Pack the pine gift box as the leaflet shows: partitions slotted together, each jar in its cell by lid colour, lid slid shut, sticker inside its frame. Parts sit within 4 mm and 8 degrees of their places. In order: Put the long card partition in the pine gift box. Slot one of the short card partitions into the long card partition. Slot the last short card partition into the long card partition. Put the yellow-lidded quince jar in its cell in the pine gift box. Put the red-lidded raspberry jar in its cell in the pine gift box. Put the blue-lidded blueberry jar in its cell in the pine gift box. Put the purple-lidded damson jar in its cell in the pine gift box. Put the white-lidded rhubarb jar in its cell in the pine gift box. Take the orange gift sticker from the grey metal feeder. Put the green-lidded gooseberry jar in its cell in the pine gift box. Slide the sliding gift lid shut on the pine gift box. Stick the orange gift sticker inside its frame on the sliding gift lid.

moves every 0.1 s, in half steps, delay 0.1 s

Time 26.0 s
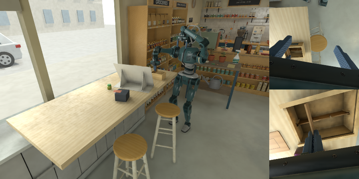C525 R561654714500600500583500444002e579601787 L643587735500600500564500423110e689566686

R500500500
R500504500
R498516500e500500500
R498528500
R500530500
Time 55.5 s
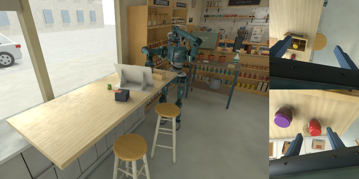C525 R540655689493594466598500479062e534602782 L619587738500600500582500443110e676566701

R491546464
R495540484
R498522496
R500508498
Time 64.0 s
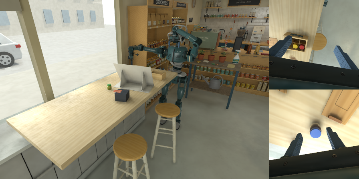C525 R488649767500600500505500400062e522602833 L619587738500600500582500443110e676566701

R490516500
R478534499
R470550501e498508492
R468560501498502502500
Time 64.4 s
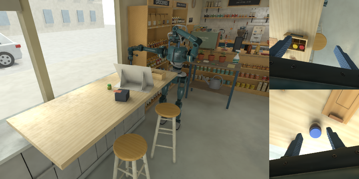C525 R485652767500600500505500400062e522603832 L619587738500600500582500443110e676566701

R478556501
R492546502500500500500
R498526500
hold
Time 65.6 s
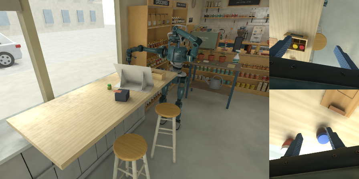C525 R478655766493600499504500400062e521604830 L619587738500600500582500443110e676566701

R451494474499500538500
R467496483499500526500
R482500491499500514500
hold
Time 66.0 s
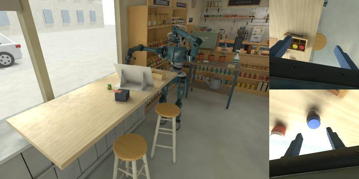C525 R469652760468595498505499400062e522602828 L619587737500600500582500443110e676566701

hold
hold
R502506500500506492500
R502512502501512484500
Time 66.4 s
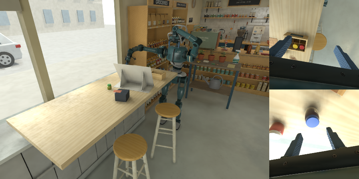C525 R468652760466594498505500400062e522602828 L619587738500600500582500443110e676566701

R504520500499520472500
R504526500497526464500
R504532498497526464500
R504534498497522470500
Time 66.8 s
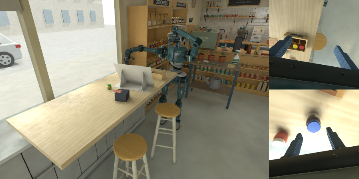C525 R469656760484599501490500400062e521603821 L619587738500600500582500443110e676566701

R504536500497514480500
R502536500498506492500
R500522500
hold
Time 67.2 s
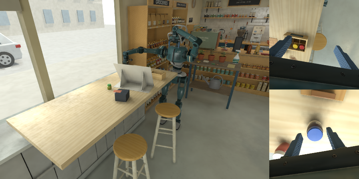C525 R469664760500600501479501402062e521608814 L619587738500600500582500443110e676566701

R500500500
hold
R500500500500500500460
R500500500500500500460
R500500500500500500460
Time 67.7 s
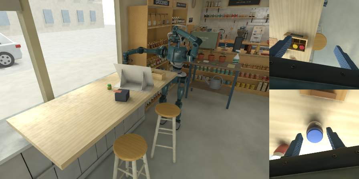C525 R469665760500600500479500402061e521608814 L619587738500600500582500443110e676566701

R500500500500500500460
R500500500500500500460
R500500500500500500490
R500500500500500500490
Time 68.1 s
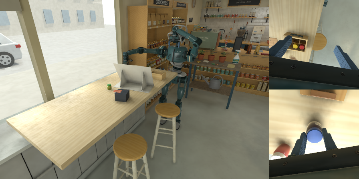C525 R469665760500600500479500402039e521608814 L619587738500600500582500443110e676566701

R500500500500500500490
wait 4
R500482500
R504462498
R529450487500496500500
R555448472500492500500e505466518
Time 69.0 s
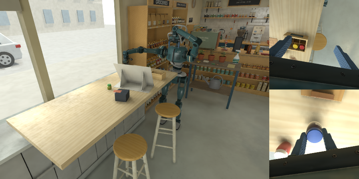C525 R470660760500600500479500402039e521607815 L619587738500600500582500443110e676566701

R580458461500490500500
R596472454500488500500
R602480450500486498500
R602478448500486498500
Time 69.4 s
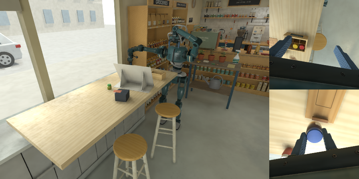C525 R489652751499600500488500401039e522601818 L619587738500600500582500443110e676566701

R602478448500488500500e505484480
R602480448500488500500e507480474
R602480450500486498500e509480468
R604478448500486498500e512480460
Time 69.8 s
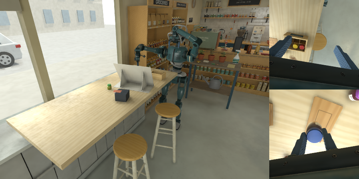C525 R511647740499600500497500400039e523598815 L619587738500600500582500443110e676566701

R602478448500486498500e514480455
R600478450500486500500e516482451
R602480450498488500500e520480447
R602480450498488500500e526478443
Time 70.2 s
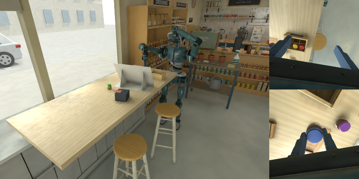C525 R534643729500600500508500400039e526593805 L619587738500600500582500443110e676566701

R596480452500488500500e530478441
R586482455500488498500
R567486467500490498500
R545492478500494500500
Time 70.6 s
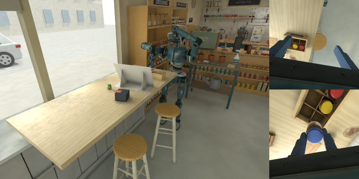C525 R554639719500600500517500401039e533589792 L619587737500600500582500443110e676566701

R522494489
hold
hold
hold
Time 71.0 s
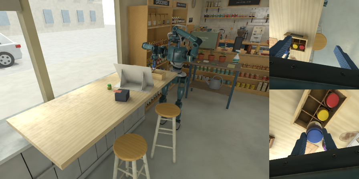C525 R559638717500600500518500402039e535588788 L619587738500600500582500443110e676566701

R486512497
R474524495500498500500
R478530497
R488530498
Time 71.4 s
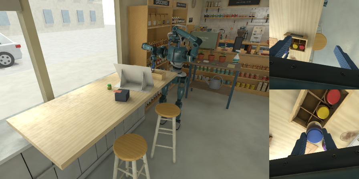C525 R555641716500600500519500402039e534590788 L619587738500600500582500443110e676566701

R498534500
R500540500
R500546500e494516502
R498554500e494516502
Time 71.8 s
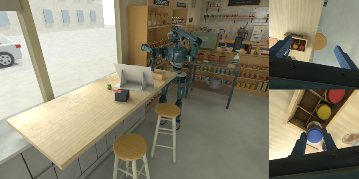C525 R555650716500600500519500402039e533594788 L619587738500600500582500443110e676566701

R500552500
R502548500
R500536500
R500526500
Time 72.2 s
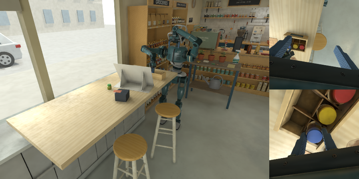C525 R555661716500600500519500402039e532598787 L619587738500600500582500443110e676566701

R500514500
hold
hold
R500502500500500500514
R500502500500500500506
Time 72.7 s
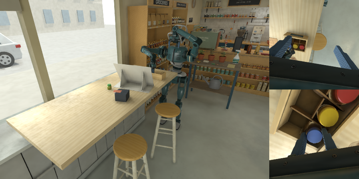C525 R554663716500600500519500402039e532600787 L619587738500600500582500443110e676566701

hold
hold
hold
hold
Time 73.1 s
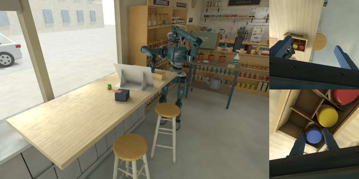C525 R555663716500600500519500402045e532600787 L619587738500600500582500443110e676566701

hold
hold
hold
hold
